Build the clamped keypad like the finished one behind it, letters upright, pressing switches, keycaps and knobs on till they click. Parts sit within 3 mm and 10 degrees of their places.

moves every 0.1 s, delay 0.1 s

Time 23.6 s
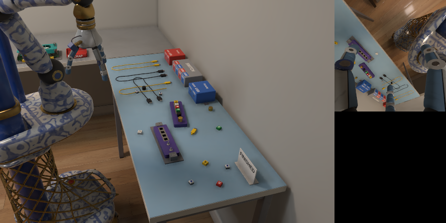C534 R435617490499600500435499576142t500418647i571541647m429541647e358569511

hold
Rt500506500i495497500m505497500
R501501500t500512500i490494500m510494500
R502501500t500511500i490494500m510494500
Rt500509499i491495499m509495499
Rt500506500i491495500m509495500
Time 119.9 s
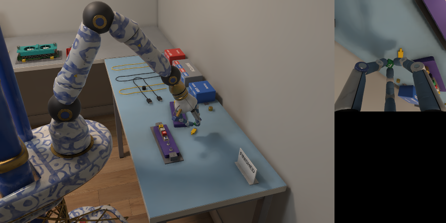C534 R527684502541590510454511588017t500484646i515508647m486507647e448570483

R449503478498512521500
R455504480496511526500
R464506483496509525500
R475510489496506520500
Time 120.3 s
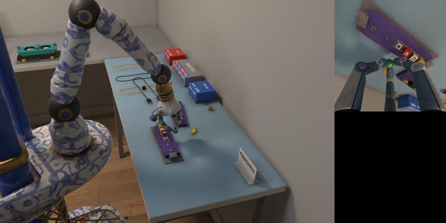C534 R506685493516599503468502595017t500484646i515508647m486507647e438566481

R485512493497504513500e514506508
R493509497499502507500
R498505499
hold
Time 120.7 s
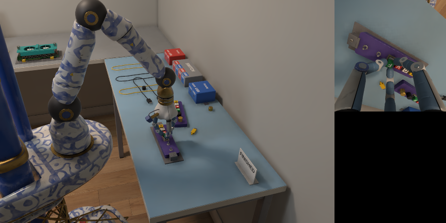C534 R500688490500600500473500596017t500484646i515508647m486507647e442568483

R500501500
hold
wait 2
R499501501500502500500
R499501502500503499500
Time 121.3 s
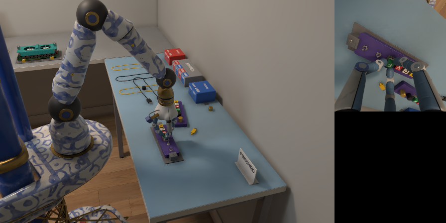C534 R500689490500600500473500596017t500484646i515508647m486507647e443568483

R499502502
R499503501500501500500
R500503501
R500502500
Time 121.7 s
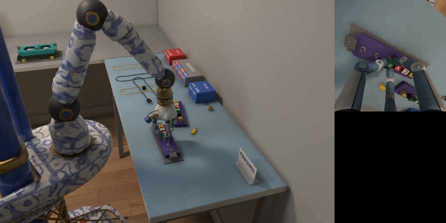C534 R499690491501600500476500597017t500484646i515508647m486507647e444568484

R500502500
R500501500
Ri495499498
hold
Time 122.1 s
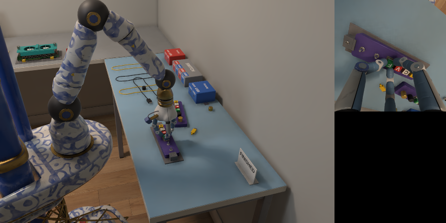C534 R500690491501600500476500597016t500484646i514508646m486508647e444568484

hold
Rt500502499i497499499m503499498
Rt500499500i500499500m501500500
Ri501500500m499500500
Rt500498500i502501500m499501500
Rt500498500i502502500m498501500
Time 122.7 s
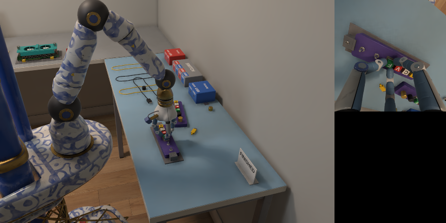C534 R500690491501600500476500597018t500483646i515508646m485508647e444568484

Rt500497500i503502500m498502500
Rt500498500
Ri501501500m498502500
hold
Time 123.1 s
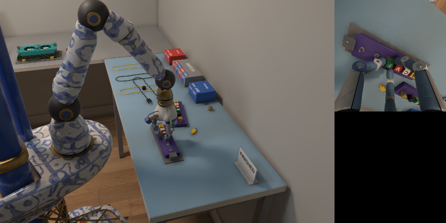C534 R500691491501600500476500597025t500480646i518510646m482510647e444568484

hold
Rt500499500
hold
R500495500
R500488500m501500499
R500487500
R499493500
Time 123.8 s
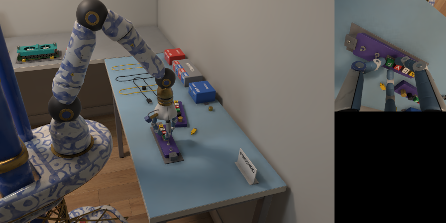C534 R500688491501600500476500597026t500479646i518510646m481511647e442568483

hold
hold
R500501499t500502500i498499500m501499500
R501501499t500504500i496498500m503498500
R501501499t500504500
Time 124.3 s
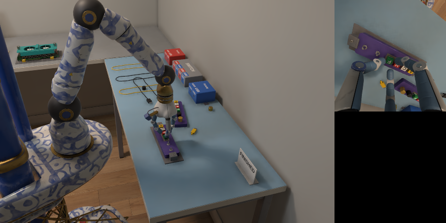C534 R500687491501600500476500597025t500479646i518510646m482510646e441567483

R500501500t500504500i496498500m503498500
R500501500t500504500i496498500m504498500
R500502500t500504500i496498500
R500503500t500504500i496498500m504498500
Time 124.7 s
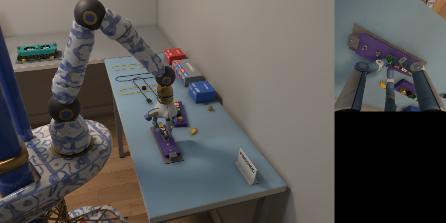C534 R500687491501600500476500597015t500485646i513507647m486508646e442567483

R500504500t500504500i496498500m504498500
R500503500500503501500t500504500i496498500m504498500
R500502500500506501500t500504500i499500500m504497500
R500501500500508500500t500504500i500500499m500499500
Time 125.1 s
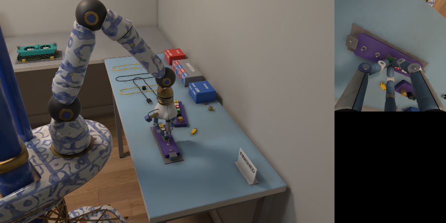C534 R500688491500600500477500597007t500490646i510506647m489506647e443568483

R500502499500508500500t500504500m500500499
R500504499t500505497i491495495m509495495
R500506500
R499508501
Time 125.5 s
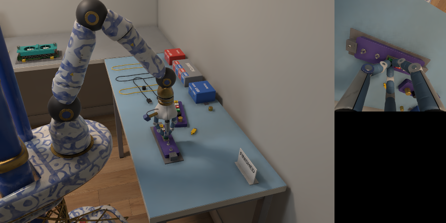C534 R500689490500600500487500599006t500493647i511506647m489507647e443568484

R499508500
hold
hold
R500503500t500503498i492496496m508496496
R499498503500500499500t500495500i499500498m501500498
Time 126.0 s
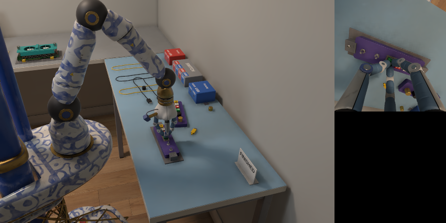C534 R500689491500600501487500599006t500492646i511506647m489506647e443568484

R494488517501500494500t500487500i507505499m493505499
R489480533503500489500t500486501i511507501m489507501
R485482548506500486500
R484489556509499485500m495503501
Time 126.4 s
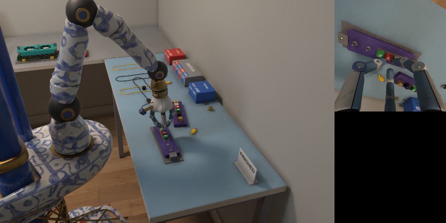C534 R497684500511599503487498599025t500478647i517510646m482510646e436565483

R483494560511498487500
R482496561513498489500i501501500
R482498562513498493500
R482499562511498496500
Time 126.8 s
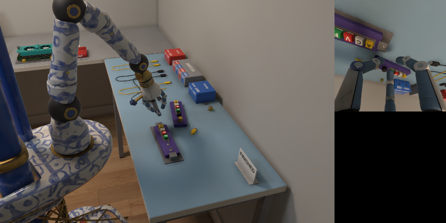C534 R491681526529594519483486598032t500476647i521512647m479512647e426563484

R483499562509498499500
R483499562507498502500
R483500563503497506500
R484501563500497508500
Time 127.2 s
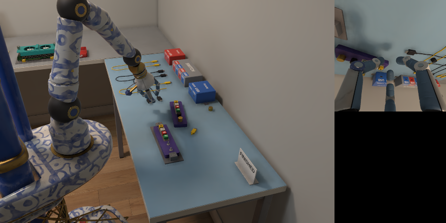C534 R484681552528591529481476595032t500476647i521512647m479512647e427564491

R485501563497498509500
R484501563493499510500
R484503563489499511500e510527551
R485504562488499510500
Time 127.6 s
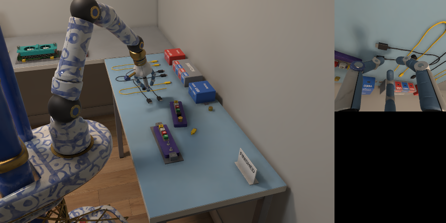C534 R477681579515596522482481596032t500476647i521512647m479512647e432571507

R487506558487499509500
R489508549488499508500
R492513535491499505500
R495515521495499503500
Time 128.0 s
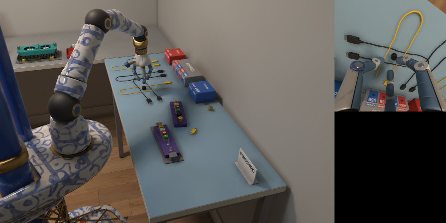C534 R471685601502600503482497598032t500476647i521512647m479512647e437588529

R498511509498500501500
R500506503
R501502500
hold
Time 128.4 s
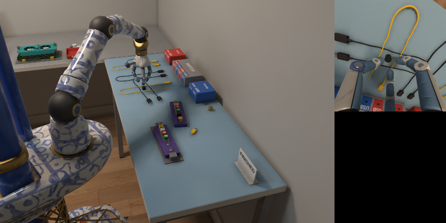C534 R470689604500600499482501598032t500476647i521512647m479512647e438596536

hold
hold
R500500500
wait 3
R501505499
R502511498
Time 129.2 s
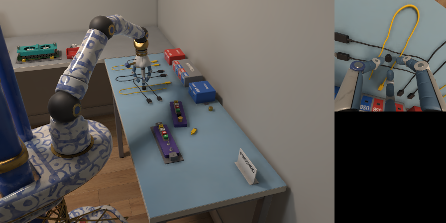C534 R471689604500600500482500598032t500476647i521512647m479512647e438596536

R503515497
R503516497
R501515499
R500512500
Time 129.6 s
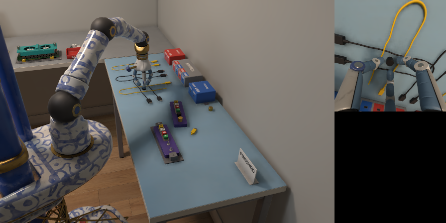C534 R472696603500600500482500598032t500476647i521512647m479512647e440599537

R500508500
R500504499
hold
R501503500
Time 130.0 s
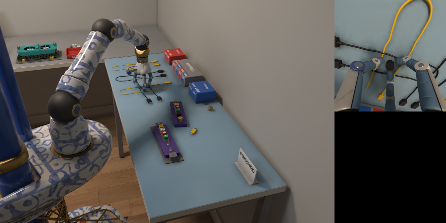C534 R471698603500600500482500598032t500476647i521512646m479512647e440599538

hold
hold
hold
R500500499t500506500i496499501m505497500
R500498499
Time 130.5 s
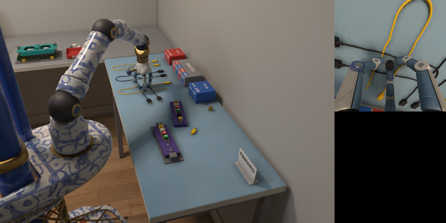C534 R472698604500600500482500598032t500476647i521512646m479512647e440599538

Rt500506499i496498500m505497499
Rt500506499i494497499m506497499
Rt500505500i495497500
R500499500t500504500i496497500m504498500
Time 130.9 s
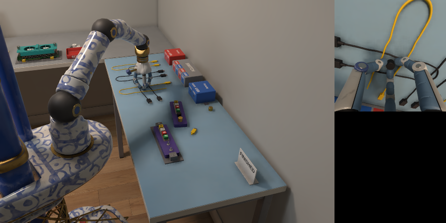C534 R472698603500600500482500598018t500484646i516510647m486508647e440599538

Rt500501499i498498499m502499499
Rt500504497i494496496m506496496
Rt500505497i493496496m507496496
Rt500504498i495497497m505497497
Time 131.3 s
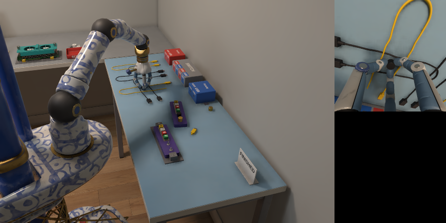C534 R472698603500600500482500598016t500485646i515509647m487507646e440599538

hold
R500499500
R500497500
R500492499
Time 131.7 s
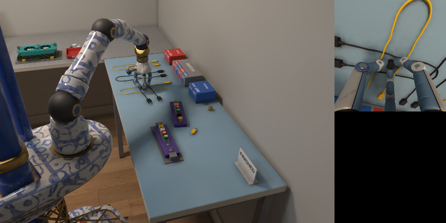C534 R472697603500600500482500598016t500485646i515509646m487507646e440599538

R501481495501500500500
R503472488503500499500
R507471471508499496500
R511475453512499493500
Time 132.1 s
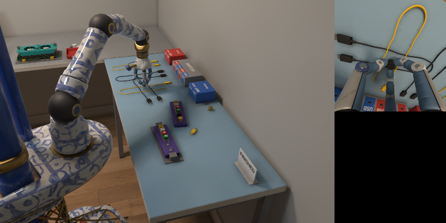C534 R473688598503600506481495598016t500485646i515509646m487507646e438588529

R514482441514499491500
R515489437513499490500t500505498i494497497m506497497
R515494435510499489500
R515496436507499489500m507496497
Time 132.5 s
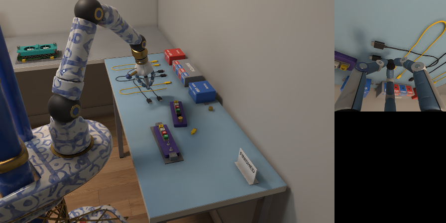C534 R479682576515596524478480596016t500485646i515509646m487507646e434573511

R515498436504499490500m506497497
R515499436501500491500
R516499436498500493500i493496497m507496497
R516499437495500495500t500506498
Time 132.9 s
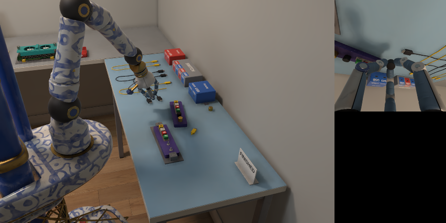C534 R486681546530591529474479594015t500485646i515509646m487507646e427564489

R517500437492501498500
R517500438490501501500
R518501437488500504500
R519501437487500507500
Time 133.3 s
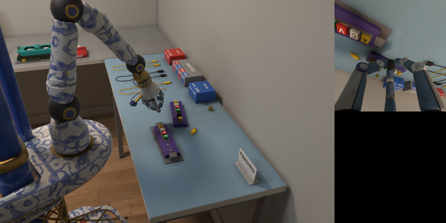C534 R492681522531593520474488596015t500486646i515509646m487507646e425563482

R519502437487500511500
R518503438488499514500
R517505443491499515500
R516508450493500514500
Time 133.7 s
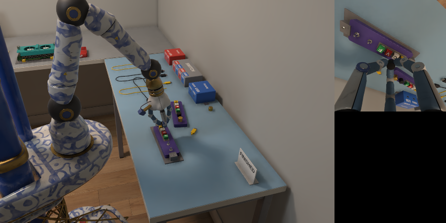C534 R499682493512599504473499596015t500486646i515509646m487507646e433564479

R512512464496500511500e530510505
R507514477497500508500e525510505
R503511490t500504498i494496498m507497497e515506503
R501506497499500501500t500503498i496497498m505497497e507503502
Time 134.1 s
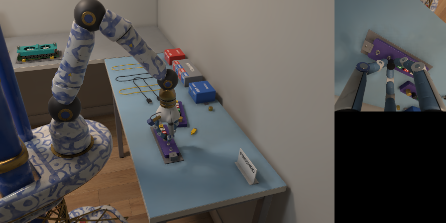C534 R502687482500600500473500596015t500486646i515509646m487507646e442567480

hold
hold
R500500500m505498498
hold
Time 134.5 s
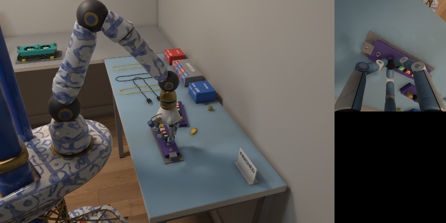C534 R502688482500600500473500596016t500485646i515509646m487507646e444568481

hold
hold
R501500500
R502501501499500501500
R502503501
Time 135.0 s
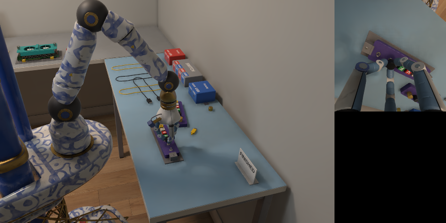C534 R502688482500600500473500596016t500485646i515509646m487508646e444568481

R501505500
R500505499
R499505500
R500504501
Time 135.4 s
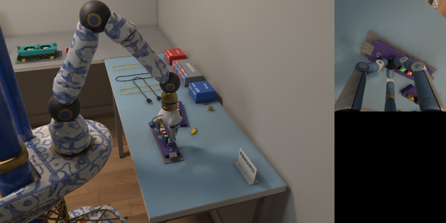C534 R503690482499600499473501596016t500485646i515509646m487508646e446569482

R500504500
hold
hold
hold
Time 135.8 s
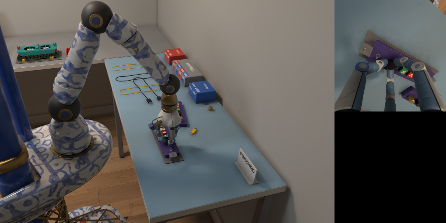C534 R503691482499600499473501596016t500485646i515509646m487508646e447569482

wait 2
Rt500502499i497499499m502498499
Rt500501500i499500500m501500500
Rt500499500i501500500m499501500
Rt500498500i502501500m499501500
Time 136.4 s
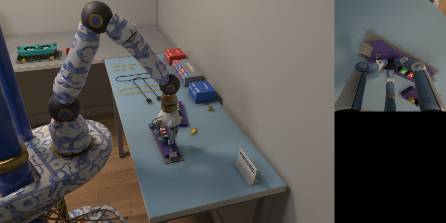C534 R503691482499600499473501596018t500484646i516509647m486508646e447569482

Rt500497500i502501500m498501500
Rt500497500i503501500m498502500
Rt500497500i502501500m497502500
Rt500497500m497502500
hold
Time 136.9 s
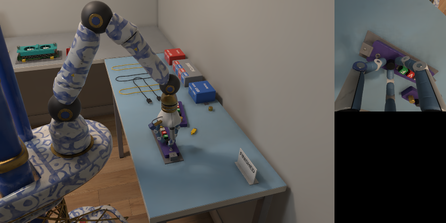C534 R503691482499600499473501596024t500480646i519510647m483510646e447569482

hold
Rt500499500m499500500
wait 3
R500494500
R500484500
R500483500
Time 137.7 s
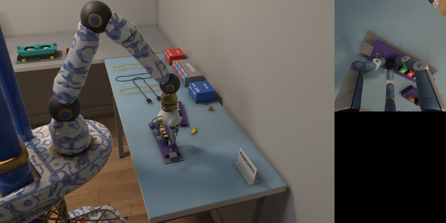C534 R503688482499600499473501596027t500478646i519510647m481511646e445568481

R499491500
hold
R500500500
hold
Rt500504500i496498500m504498500
R498501500501500499500
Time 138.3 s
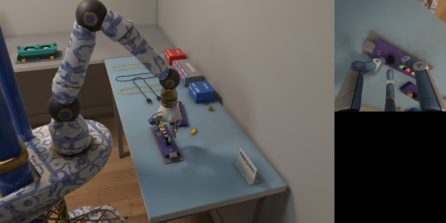C534 R503686482499600499473501596027t500478646i519510647m481511646e443568481

Rt500504500i495498500m504498500
R499501500t500504500i495498500m504498500
Rt500504500i495498500m504498500
R500501500t500504500i495497500m504497500
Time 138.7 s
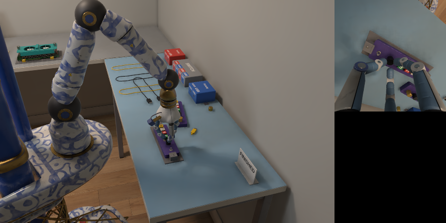C534 R502686482500600500473500596017t500483646i514508647m486508647e443568481

R500502500t500504500i495497500m504497500
R500504500t500504500i495497500m504497500
R500505500t500504500i495497500m505498500
R500508500t500504500i495497500m505498500
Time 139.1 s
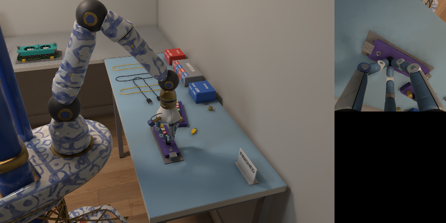C534 R502687482500600500473500596006t500488646i508505647m490505647e444568481

R500511500t500504500m505498500
R500512500t500505500
R500513500t500507496i492496495m508496495
Rt500521486i475487480m525487480
